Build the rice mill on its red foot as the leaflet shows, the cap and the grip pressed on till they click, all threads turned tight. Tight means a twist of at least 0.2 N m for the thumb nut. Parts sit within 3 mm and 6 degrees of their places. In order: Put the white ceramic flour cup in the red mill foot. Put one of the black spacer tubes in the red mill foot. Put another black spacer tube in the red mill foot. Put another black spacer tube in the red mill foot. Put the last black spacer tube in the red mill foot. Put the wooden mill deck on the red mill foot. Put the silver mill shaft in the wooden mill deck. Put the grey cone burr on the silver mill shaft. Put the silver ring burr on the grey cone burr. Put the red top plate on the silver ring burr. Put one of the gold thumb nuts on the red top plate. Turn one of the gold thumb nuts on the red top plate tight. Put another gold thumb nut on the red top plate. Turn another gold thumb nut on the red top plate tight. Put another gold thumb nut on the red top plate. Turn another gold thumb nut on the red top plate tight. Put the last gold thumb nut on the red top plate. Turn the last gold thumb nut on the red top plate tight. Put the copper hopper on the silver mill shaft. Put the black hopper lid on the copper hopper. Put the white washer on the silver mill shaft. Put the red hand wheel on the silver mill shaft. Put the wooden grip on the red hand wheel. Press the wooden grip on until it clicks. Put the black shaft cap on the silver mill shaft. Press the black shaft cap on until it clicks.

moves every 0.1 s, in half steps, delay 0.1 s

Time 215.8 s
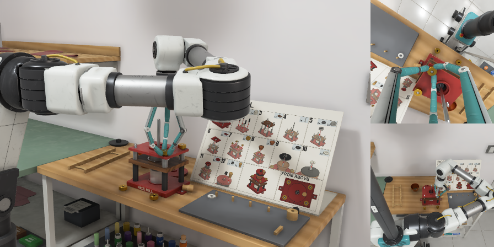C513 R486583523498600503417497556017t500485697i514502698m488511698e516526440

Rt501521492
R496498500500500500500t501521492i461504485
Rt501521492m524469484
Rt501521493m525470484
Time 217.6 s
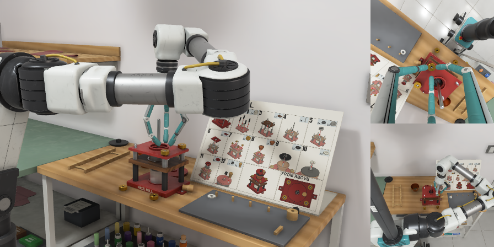C513 R486574523498600503409497541029t500480698i518509698m479510699e517525441

R492486492500394500500t500496501i504503501m500502500
R492498492500390500500t500497501i502502501
R492500492502388500500
R492502492502388502500e498500490
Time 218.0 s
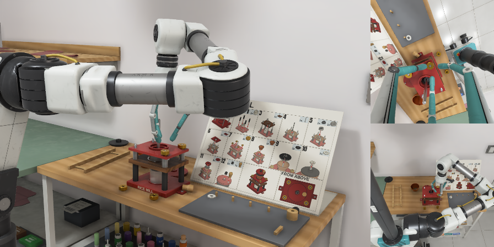C513 R485573522496600501402496482036t500475699i521512700m479512699e517525442

R492502492500388502500
R492502492500388500500
R490502493500388500500
R490502493502388500500
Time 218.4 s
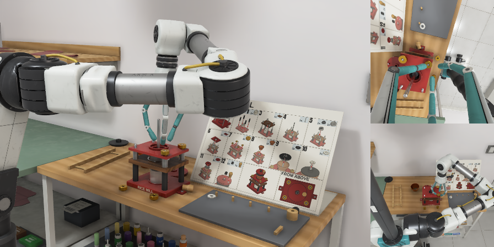C513 R484573521495600499430496428036t500475699i522512700m479512699e517525442

R490502493500388502500
R490502493500388502500
R490502493500388502500
R490502493502388502500e498496494
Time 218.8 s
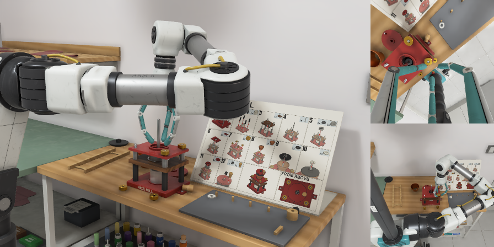C513 R483574520496600496486496401036t500475699i522512700m479512699e517526444

R490502491502388502500
R492502490502388502500
R492502490502388502500
R492502492502388502500
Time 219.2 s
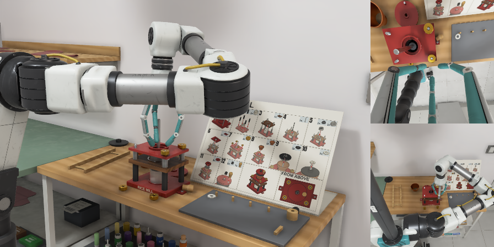C513 R482575518497600495546497411036t500475699i522512700m479512699e517526444

R490502493502388502500
R490502493502388502500
R490502493502388502500
R490502491502388502500
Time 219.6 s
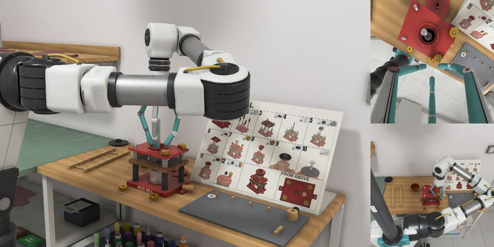C513 R481576517499600495589498455036t500475699i522512700m479512699e517527443

R490502491502388502500
R490502491502388502500e495496478
R492510490502388502500
R492524490502388502500
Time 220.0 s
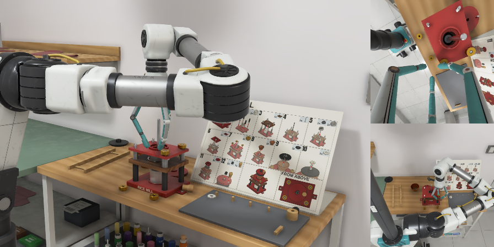C513 R480576516501600497599500515036t500475699i522512700m479512699e517527442

R492544490502388502500
R492560490502388502500
R492576492502394502500
R492590492502404502500
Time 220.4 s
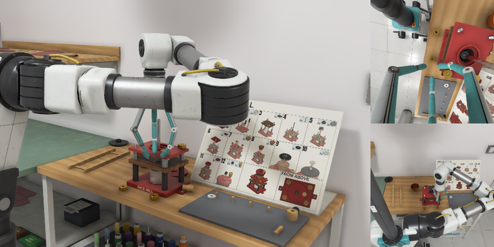C513 R479584515501600498577500564036t500475699i522512700m479512699e516528439

R492596492502424502500
R494588494502452502500
R494568498
R496540500
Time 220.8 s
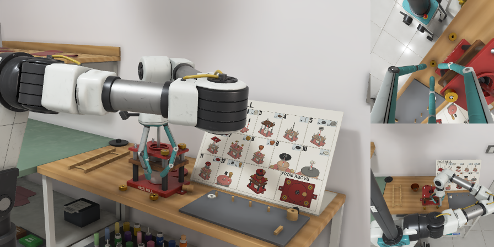C513 R478600514500600500545500589036t500475699i521512700m479512699e515532434

hold
hold
hold
hold
R496512498
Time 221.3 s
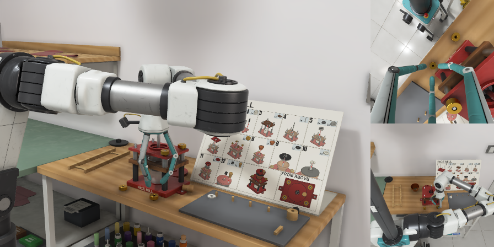C513 R478602514500600500544500590036t500475699i521512700m479512699e514532433

R496526496
R496544496
R496552496
R496550498
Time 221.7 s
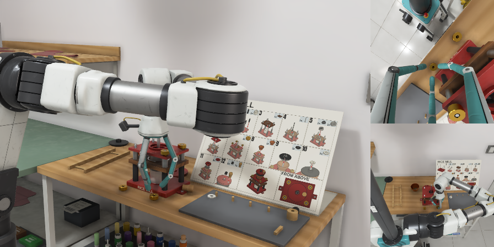C513 R478607513500600500544500590036t500475699i521512700m479512699e514534433

R498540500
hold
R498510500
hold
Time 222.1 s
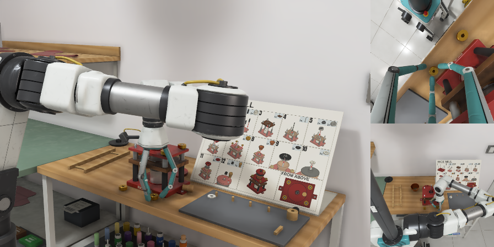C513 R478613513500600500544500590036t500475699i521512700m479512699e514535433

Rt500502500i497499500m502499500
Rt500505500i495497500m504498500
hold
Rt500505500i496497500m504498500
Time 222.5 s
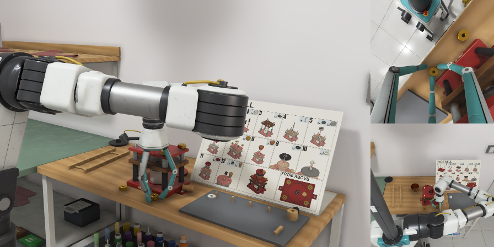C513 R478614513500600500544500590029t500479699i518510700m482510699e514535433

Rt500504500i496498500m504498500
Rt500501500i498499499m501500500
Rt500503499i492496497m506497498
Rt500509496i485492494m514492494
